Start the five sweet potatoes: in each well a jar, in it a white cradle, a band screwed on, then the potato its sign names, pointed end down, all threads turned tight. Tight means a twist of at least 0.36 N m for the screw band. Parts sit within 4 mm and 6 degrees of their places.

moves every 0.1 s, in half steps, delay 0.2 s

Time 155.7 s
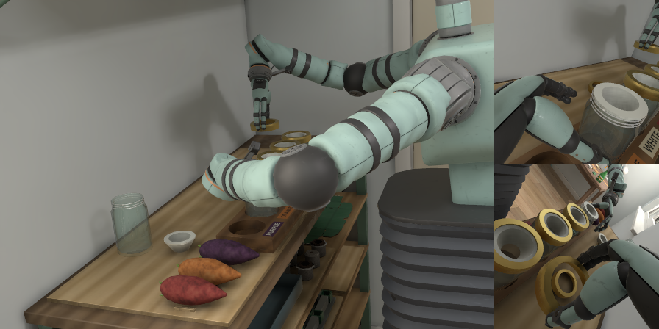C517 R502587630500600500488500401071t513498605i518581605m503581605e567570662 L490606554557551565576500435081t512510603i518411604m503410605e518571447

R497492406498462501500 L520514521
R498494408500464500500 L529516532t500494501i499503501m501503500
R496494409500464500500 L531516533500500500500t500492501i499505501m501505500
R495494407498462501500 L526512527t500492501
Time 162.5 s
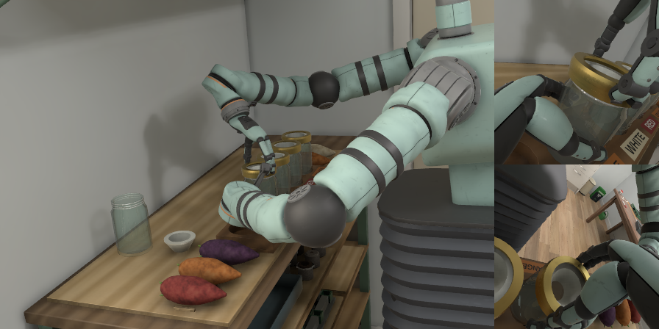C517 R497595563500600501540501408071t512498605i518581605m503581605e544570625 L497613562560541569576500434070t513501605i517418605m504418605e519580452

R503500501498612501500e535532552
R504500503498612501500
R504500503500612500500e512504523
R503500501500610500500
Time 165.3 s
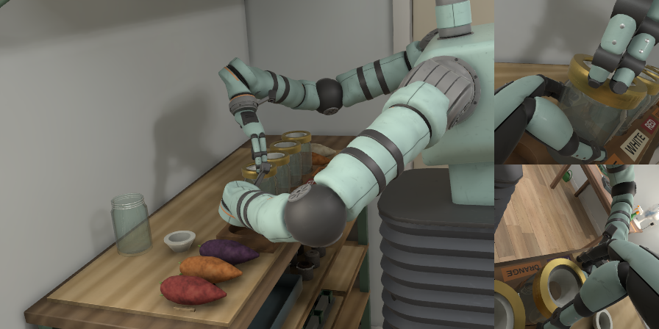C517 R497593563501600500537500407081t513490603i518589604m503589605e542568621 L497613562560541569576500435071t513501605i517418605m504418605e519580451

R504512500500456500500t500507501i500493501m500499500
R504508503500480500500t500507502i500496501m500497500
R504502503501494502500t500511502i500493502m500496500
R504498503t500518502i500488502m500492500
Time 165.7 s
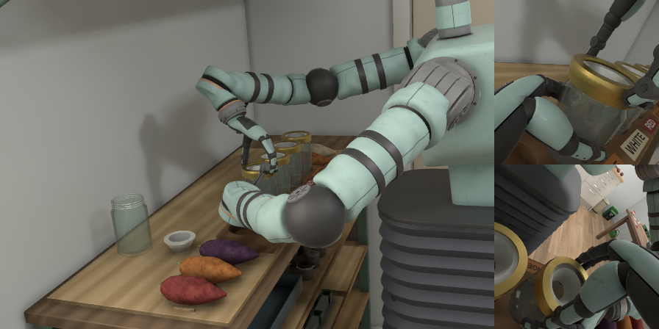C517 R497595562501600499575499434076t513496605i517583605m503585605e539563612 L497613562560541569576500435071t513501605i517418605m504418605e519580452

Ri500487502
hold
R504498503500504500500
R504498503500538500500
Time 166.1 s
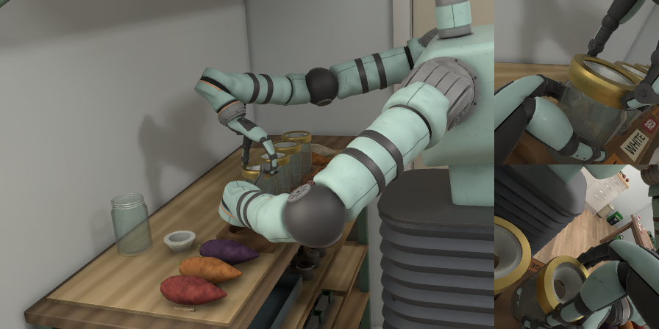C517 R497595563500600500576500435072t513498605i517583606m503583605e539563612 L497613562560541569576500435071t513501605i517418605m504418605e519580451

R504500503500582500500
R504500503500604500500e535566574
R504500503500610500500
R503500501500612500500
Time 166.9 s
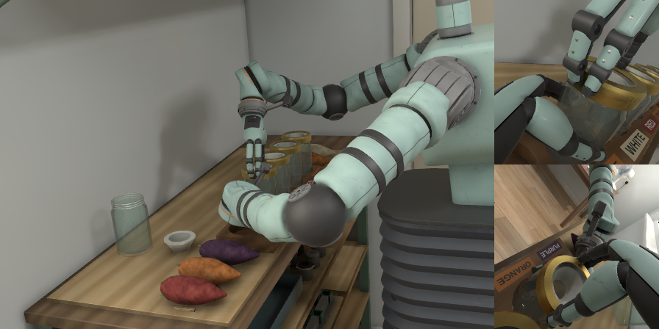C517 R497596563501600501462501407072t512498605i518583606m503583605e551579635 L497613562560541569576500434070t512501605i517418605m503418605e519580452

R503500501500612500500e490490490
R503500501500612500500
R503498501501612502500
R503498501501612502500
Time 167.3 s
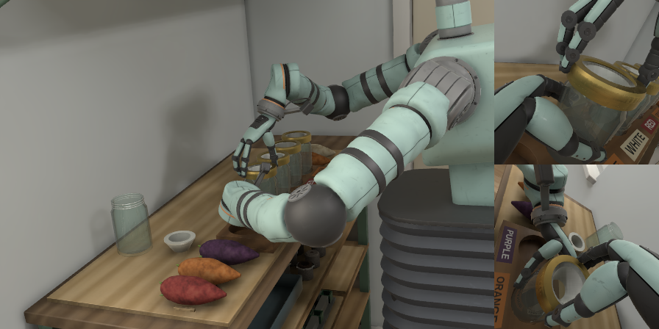C517 R497596563501600500406501466072t514498605i518583606m503582605e549577633 L497613562560541569576500434070t512501605i517418605m503418605e519580452

R502498499503608501500t501514501i498490501m500496500e459426440
R501496502503572501500t500506501i499496501m500498500
R501494502t501500500i500501500m500501500
R504488503500494500500t501500500i501502500m500502500
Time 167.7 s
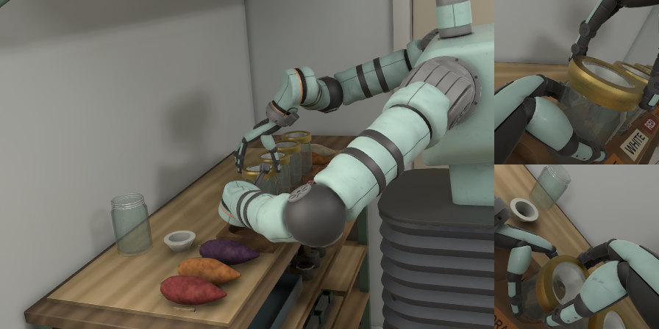C517 R497596563500600500409500542072t513497605i518582606m503582605e542564623 L497613562560541569575500434070t513501605i517418605m503418605e519580452

R504480503500472500500t501499500i501502500m500503500
R504482503500444500500t500499500i500502500m500503500
R503490501500418500500t500497499i500503499m500504500
R503496501500404500500t499496499m500505500
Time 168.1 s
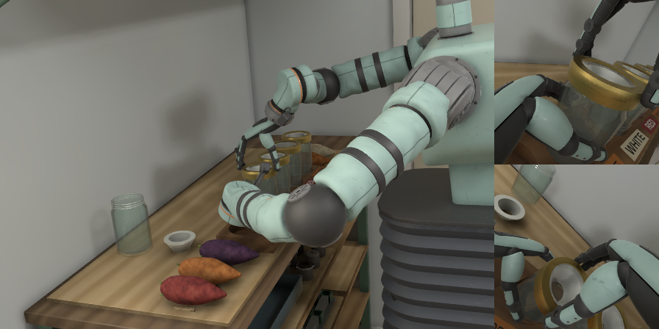C517 R497594563500600500405500532077t514495605i519585606m503584605e544568626 L497613562560541569576500434071t513501605i517418606m503418605e519580452

R504498503498400501500t499496499i500503499
R504498503498400501500m500502500
R503496501498400501500
R503496501500400500500t500499500e506514503
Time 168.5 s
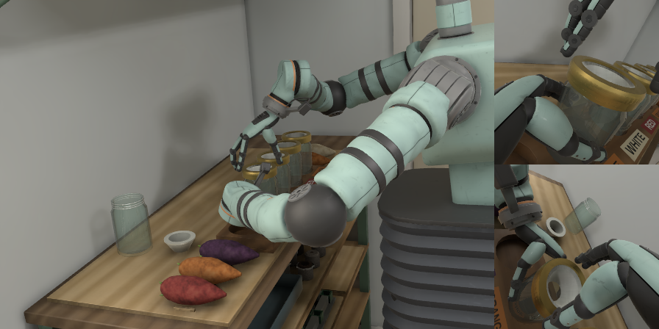C517 R497593563500600500407501462081t513491604i518586605m503589605e550577635 L497613562560541569576500435071t513501605i517418606m503418605e519580452

R503498501500400500500
R503498501499400498500i499502499
R503496501497400499500e477482462
R503496501498400501500
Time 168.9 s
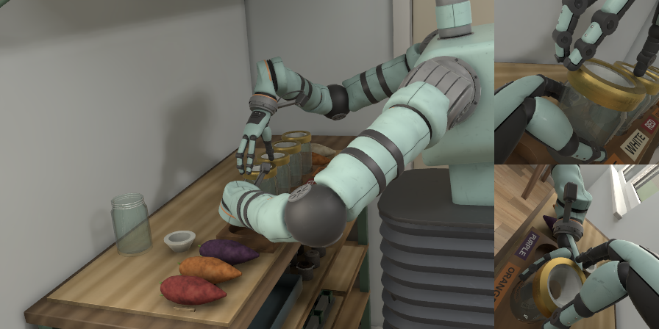C517 R497594563500600501458501409081t513490603i518587605m503589605e549577634 L497613562560541569576500435071t513501605i517418606m504418605e519580451

R503496501500400500500
R503498501500400500500
R504500500498402501500t500501500i501500500m500498500
R504506500499424503500t499507501i500495500m500493500
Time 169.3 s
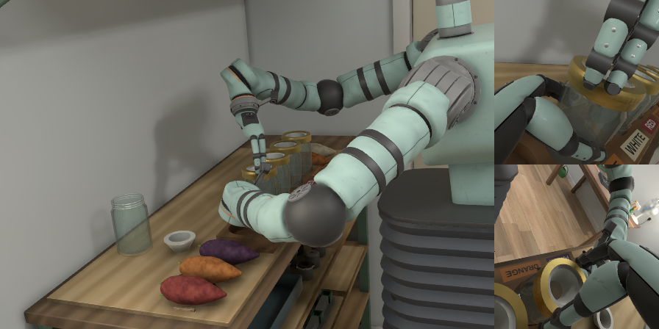C517 R497593563501600500533500406081t513490603i517586605m503589605e543568622 L497613562560541569576500435071t513501605i517418606m504418605e519580452

R503512501501450502500t499508501i500492500m500489500
R504510503501474502500t500507501i500498500m500495500
Rt500501500i501504499m500495500
Rt500507501i500500501m500499500
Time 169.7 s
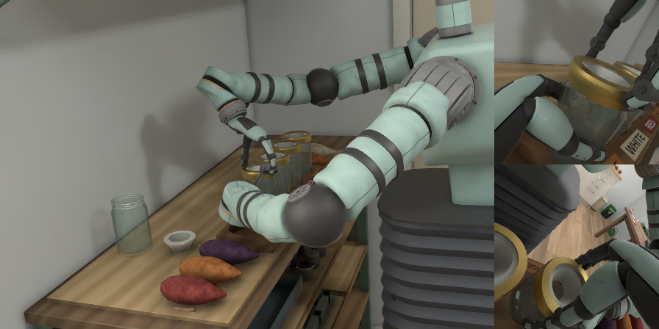C517 R497596562500600499575499433074t513496604i517583606m503582605e540563612 L497613562560541569576500435071t513501605i517418605m503418605e519580452

R502498504502500499500t500513502i500493502m501496501
Rt500520501i500488502m501493500
R504498500m501492500
hold
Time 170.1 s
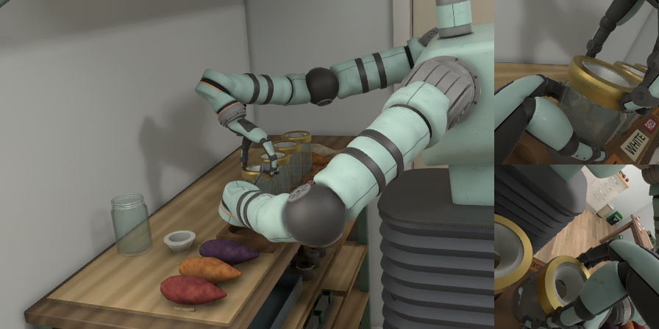C517 R497596563500600500576500435073t513498605i518584606m503583605e539562611 L497613562560541569576500435071t513501605i517418605m503418605e519580452

Ri499491502
R504498503500522500500t500527499i499485502m501489500
R505498502500562500500t500531499i499482502m501488500e517546548
R504498503500588500500t501532498i499481502m500487500
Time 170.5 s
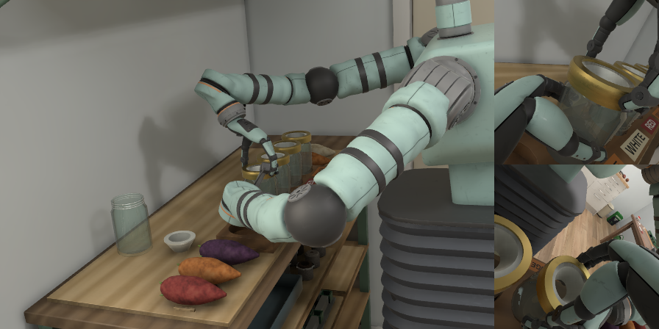C517 R497596563500600500574500433072t513498605i518583606m503582605e540563613 L497613562560541569576500435071t513501605i517418606m504418605e519580452

R504500503498598501500
R503500501498600501500t503532498i498482502
R503498501500598500500e533542553
R503500501500598500500
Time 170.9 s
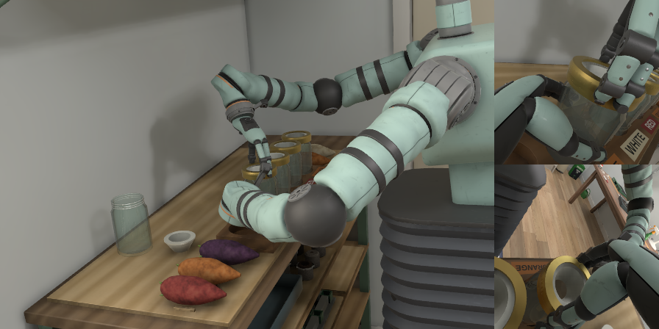C517 R497596563500600500518500402071t512499605i519582606m503582605e547575628 L497613562560541569576500434070t512501604i517418606m504418605e519580452

R501500502500598500500
R501500502500598500500e516510521
R503500501500598500500
R503500501501598502500e495494496
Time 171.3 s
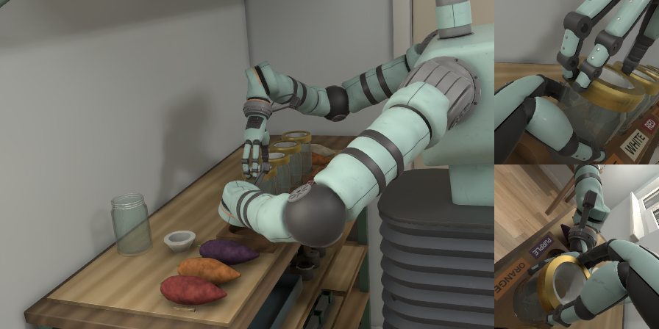C517 R497596563501600501448501415071t513499605i518583606m503582605e552579636 L497613562560541569576500434070t513501605i517418605m503418605e519580452

R501500502501598502500
R501500502500600500500
R501500502500600500500
R501498502501590502500
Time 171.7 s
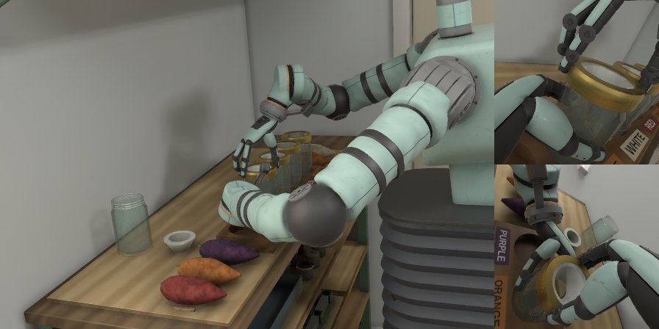C517 R498596563500600500404500472071t514499605i518583606m503582605e549576632 L497613562560541569576500434070t513501605i517418605m503418605e519580452

R501498502503572501500e477476453
R500498504502550499500 L503496501500498500500
R503498505500524500500t510532498m499485499
Rt513532498i495482501
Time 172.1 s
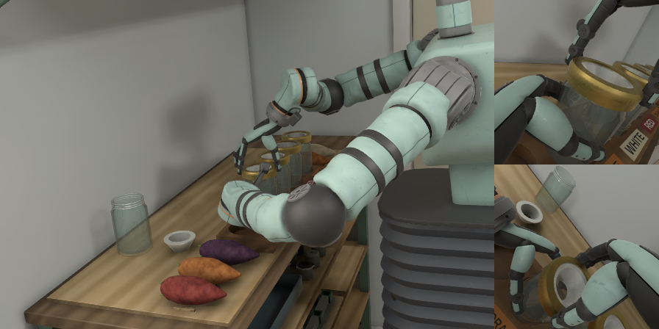C517 R497596562500600500405500530071t506499604i521582606m505583605e544571624 L497613562561540568575500434070t512500604i518417605m504418605e519580452

Rt515532498m498485499
R502500504 L502498499
Rt515533498
Lt504481500i499514501
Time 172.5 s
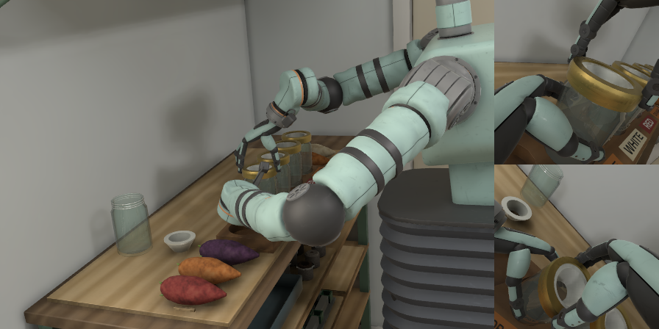C517 R497596563499600500406499534071t508498604i520581606m505582605e544571624 L497612562561541568574500433069t511500604i518418606m504418605e519580452

hold
Rt512534498i495484502m498487500
Lt506480500i499512501m499507500
hold
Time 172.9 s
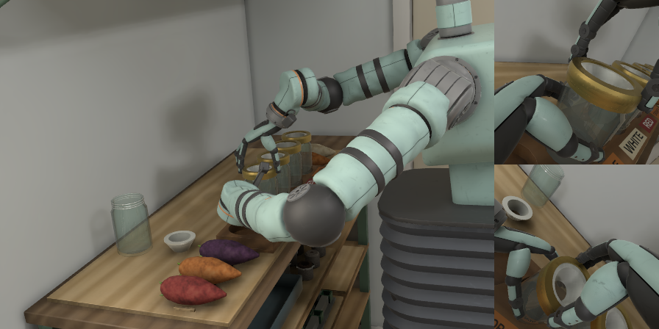C517 R498596562500600500406500534071t511498604i519581606m504581605e544571624 L497613562561541568574500433069t511500604i518419605m504419605e519580452

hold
hold
hold
hold
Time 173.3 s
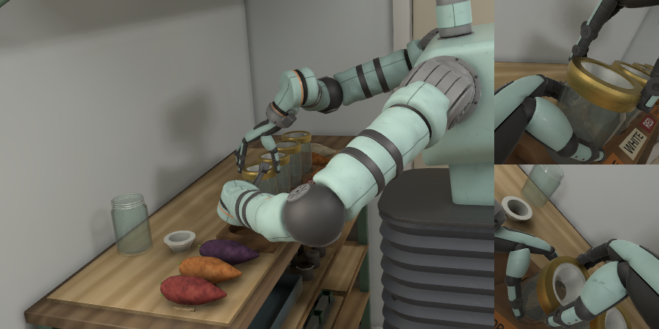C517 R497596563499600500406500534071t512498605i518582606m504581605e544571624 L497613562561541568574500433069t511500604i518419605m504419606e519580452

Rt512533498 Lt507480500
hold
R502498504500498500500t506517501i498491501m499494500 Lt503490501i499506501m500503500
R502498504500486500500t499500500i500500501m500500501 L501496497t499500500i500500501m500499500
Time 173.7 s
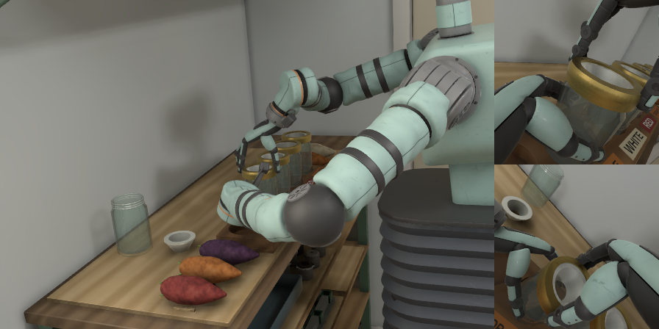C517 R497596563499600500406500534071t512498605i518582606m504581605e544571624 L497613562561541568574500433069t512500604i518419605m504419606e519580452

R501498502500480500500t499499500i500501500m500501500 Lt499501500i500499500
R501496502500484500500t499499500i500502500m500502500 L499496498t500501500i500499500m500498500
R504486503500490500500t499499501m500503500 L493492492t500501500i500499500m500498500
R503472501500494500500t499499500m500503500 L486486483t500502500i500498500m500497500
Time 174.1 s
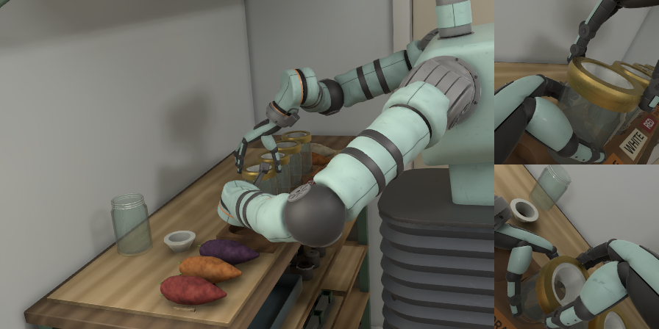C517 R497596563500600500403500523076t513495604i518584606m503582606e545573626 L497612562560540569575500434073t511502604i518416605m504418606e519580452

R501458506500492500500t499495499i500502499m500506500 L478480471t501509499i500495499m500494500
R499452519500484500500t500495499i500504499 L467474461498500501500
R493460538500476500500i500505498e510502531 L461470462492502507500t501503500i499500500m500499500
R487474557500470500500e521520543 L457470471484504513500i500502501
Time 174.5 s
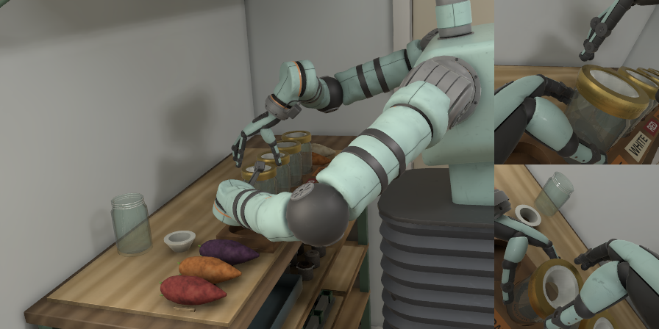C517 R497590564500600500401500516081t512492604i518584606m503587606e545569628 L492610557560541569576500435081t512508604i518412605m504413606e520578449

R483490573500468500500e532528551 L450470479478504519500
R479502579500466500500e537532553 L441468484476504522500
R480510581500464500500i500504499e540532549 L435468485473506526500t500499500
R482514580500462500500e540530544 L435470485471506527500
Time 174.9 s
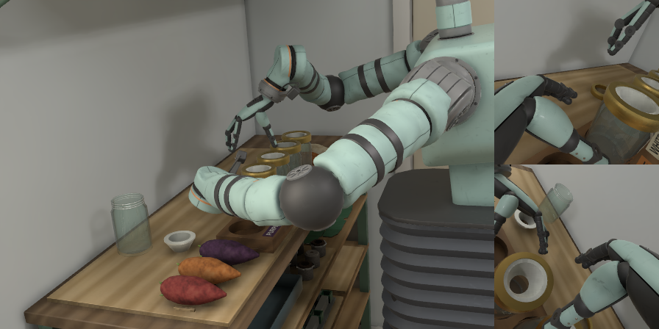C517 R493586577500600500400500493081t513490603i518585606m503589606e551574639 L481604550556555562574500433081t512509604i518413605m504413606e515567449

R481518578501462502500 L433468486473504526500
R480524577501464502500 L434470488474504528500
R481530574500464500500 L433470490474506528500
R484540568500464500500 L433470490474506528500
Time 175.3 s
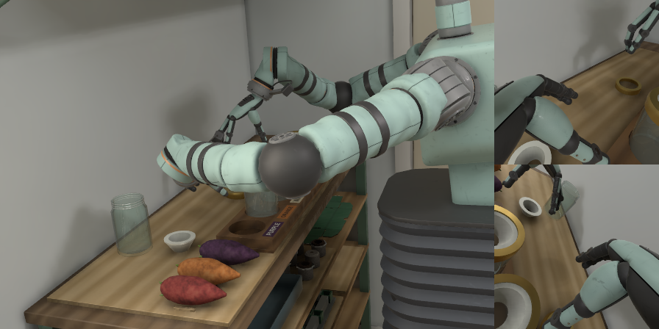C517 R488590594500600500406500465081t513490603i518588605m503589606e559580648 L466599546546576546571500430081t512508604i518414605m504413606e509558455

R487550559501464502500 L436470491474506528500
R489558547501464502500 L436472491474504528500
R493564533503466501500 L435474490474504528500
R498568522503466501500e503528480 L435474490475506529500
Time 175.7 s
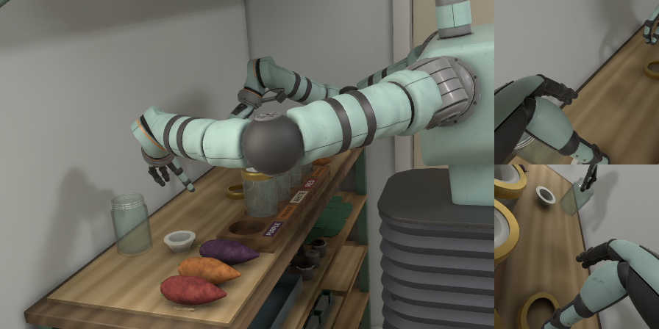C517 R484600608500600499419500441081t513490603i518588605m503589606e564585650 L450593543530591528568500426081t512508604i518414605m504413606e504552463

R499558512501472502500 L435480490475506529500
R501542506500480500500 L438486490477504528500
R502524504500462500500 L451494493481504524500
R503508501501426502500 L470506496486504517500
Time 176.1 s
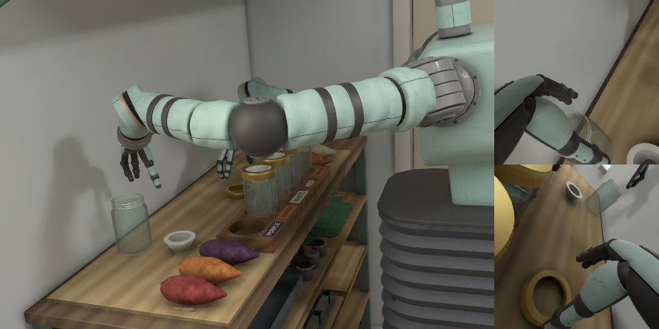C517 R483614612500600500434500424081t513490603i518588605m503589606e565590647 L435590540511599509565500424081t512508604i518414605m504413606e500549472

R502498499501400502500 L486510499492502511500
R502494499500392500500
R504494498500416500500 L502500499
R504494498501460502500
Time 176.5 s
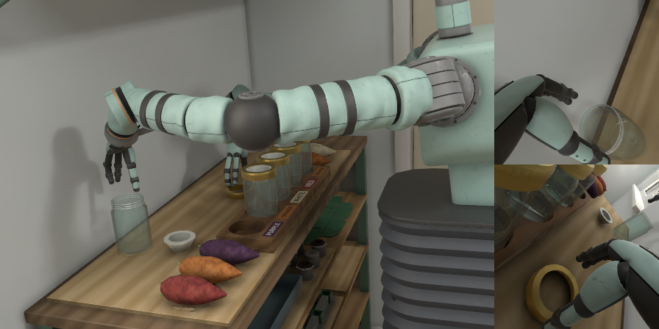C517 R483617613500600500488500401081t513490603i518588605m503589606e553579639 L428591539500600500563500422081t512508604i518414605m504413606e499549475

hold
L505494502498500501500
R506496503502500499500
hold
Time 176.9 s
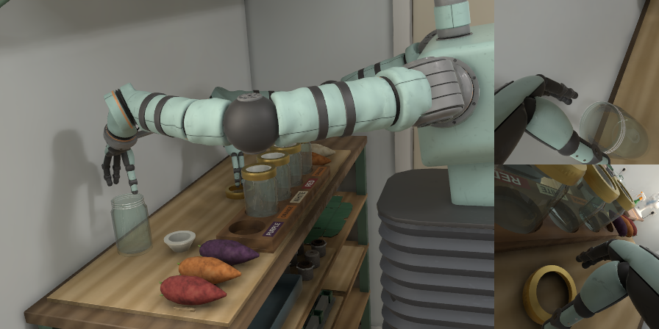C517 R483616612500600500516500401081t513490603i518588604m503589606e549575635 L428591539500600500563500423081t512508604i518414605m504413606e499549475

R504498498500500500500
hold
R504496500
hold
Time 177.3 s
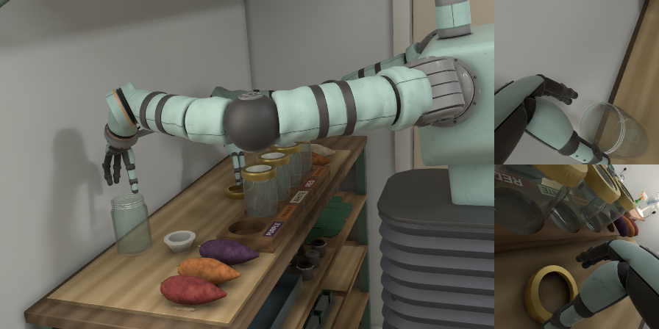C517 R483617612500600500516500401081t513490603i518588604m503589606e549575635 L427591539500600500563500423081t512508604i518414605m504413606e499549475

hold
hold
L504510503
L504522503
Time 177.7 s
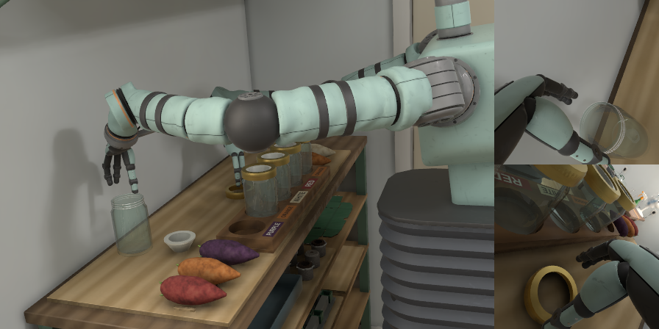C517 R483616612500600500516500401081t513490603i518588604m503589606e549575635 L428591539500600500563500423081t512508604i518414605m504413606e499549475

L503532501
L504534500t500495501i500501500m500502500
L504526500t500489501i500507500m500507500
L503514501t500487501i500510500m500511500
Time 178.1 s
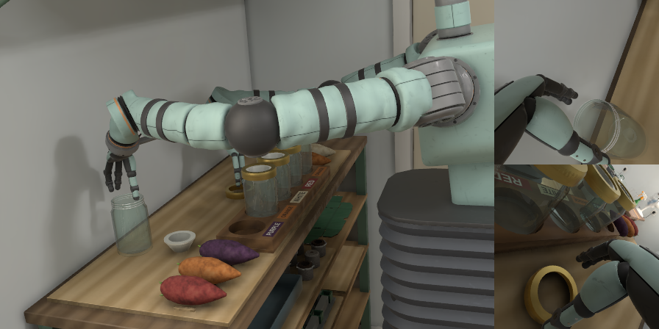C517 R483617612500600500516500401081t513490603i518588604m503589606e549575635 L428597539500600500563500422081t512508604i518414605m504413606e499553476

Lm500511500
Lt500501500i500499500m500499500
Lt501494501i500501501m500498500
Lt501485501i499507502m500501500
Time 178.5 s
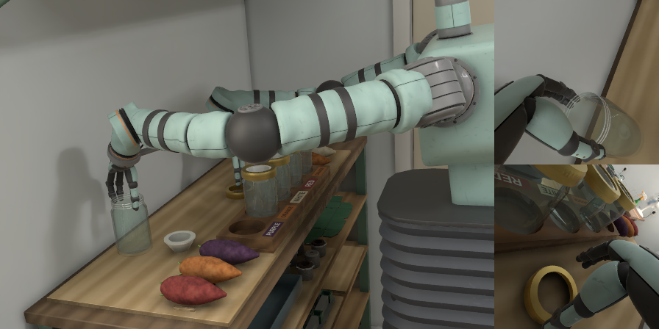C517 R483616612500600500516500401081t513490603i518588604m503589606e549575635 L428600539500600500563500422063t512498605i518422605m504423606e499554476

Lt501480499i499511501m500505499
L504494500t501482499m500505500
L503480501t501482499i500513501m500505500
L505460502t501482498i500514500m500506499e497478504
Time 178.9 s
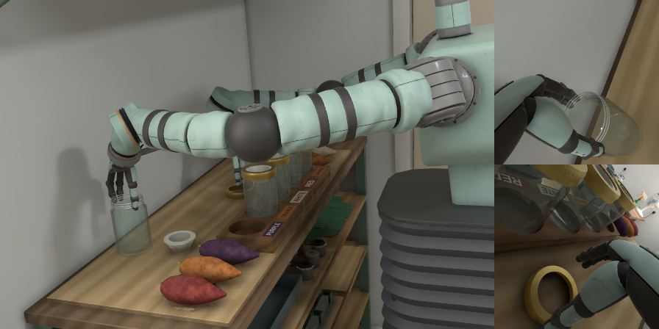C517 R483616612500600500516500401081t513490603i518588604m503589606e549575635 L428600539500600500563500423062t513495605i518421606m504422605e499554476

L514446501e500470496
L525440500e504470486
L549446503
L574456503
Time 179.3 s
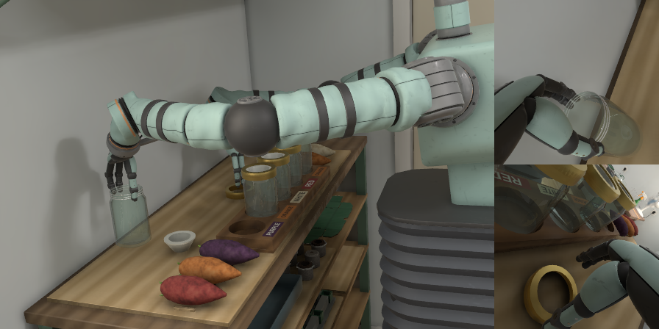C517 R483617612500600500516500401081t513490603i518588604m503589606e549575635 L429593539500600500563500423061t513496605i518422606m504423605e500548473

L592470502
L604482503
L611490504
L614494504
